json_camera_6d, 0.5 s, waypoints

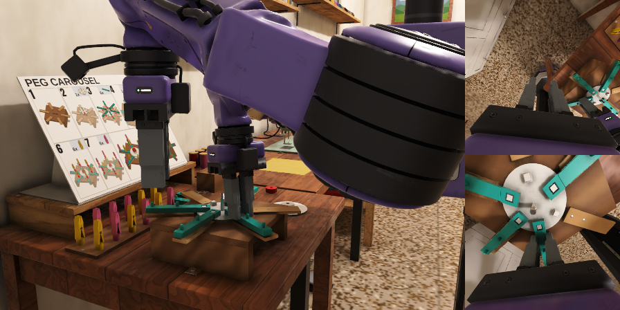R 14 101 727, 8 99 8, 85 -11 52, 17. L -98 24 511, 0 98 21, -2 -21 98, 28. Base. Camera 346, -1 -98 -21
{"right": {"position": [0.014, 0.101, 0.727], "rotation": [-0.521, -0.033, 0.853, 0.850, -0.108, 0.515], "gripper": 0.017}, "left": {"position": [-0.098, 0.024, 0.511], "rotation": [-1.000, 0.009, -0.021, -0.022, -0.206, 0.978], "gripper": 0.028}, "base": [0.000, 0.000, 0.000]}

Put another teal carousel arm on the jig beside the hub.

{"right": {"position": [0.014, 0.103, 0.727], "rotation": [-0.521, -0.034, 0.853, 0.850, -0.108, 0.515], "gripper": 0.031}, "left": {"position": [-0.098, 0.024, 0.511], "rotation": [-1.000, 0.009, -0.021, -0.022, -0.206, 0.978], "gripper": 0.028}, "base": [0.000, 0.000, 0.000]}
